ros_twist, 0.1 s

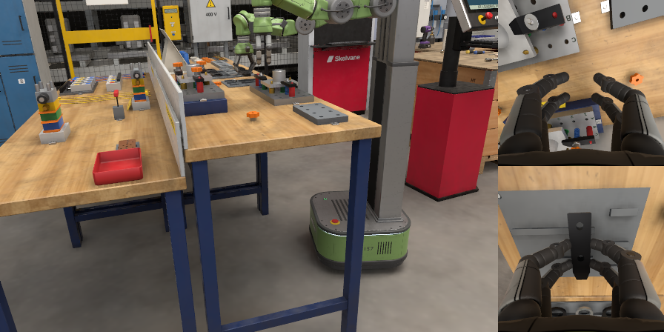R 558 -261 936, 0 -1 -100, 96 27 0, 23, tips 19 -20 145, 18 19 145, -18 19 145, -18 -20 145. L 482 300 1059, 0 0 -100, 0 100 0, 36, tips 18 26 147, 18 -26 147, -18 -26 147, -18 26 147. Base. Camera 542 1795 1225, 1 -93 -37, -100 1 -4

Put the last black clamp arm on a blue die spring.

right_twist: {linear: {x: -0.015, y: 0.031, z: 0.049}, angular: {x: 0.03, y: -0.02, z: 0.37}}
right_gripper: {position: 0.008}
right_thumb: {thumb_x: 0.000, thumb_y: 0.000, thumb_z: 0.000}
right_index: {index_x: 0.000, index_y: 0.000, index_z: 0.000}
right_middle: {middle_x: 0.000, middle_y: 0.000, middle_z: 0.000}
right_ring: {ring_x: 0.000, ring_y: 0.000, ring_z: 0.000}
left_twist: {linear: {x: 0.000, y: 0.000, z: 0.000}, angular: {x: 0.00, y: 0.00, z: 0.00}}
left_gripper: {position: 0.036}
left_thumb: {thumb_x: 0.000, thumb_y: 0.000, thumb_z: 0.000}
left_index: {index_x: 0.000, index_y: 0.000, index_z: 0.000}
left_middle: {middle_x: 0.000, middle_y: 0.000, middle_z: 0.000}
left_ring: {ring_x: 0.000, ring_y: 0.000, ring_z: 0.000}
cmd_vel: {linear: {x: 0.000, y: 0.000}, angular: {z: 0.00}}
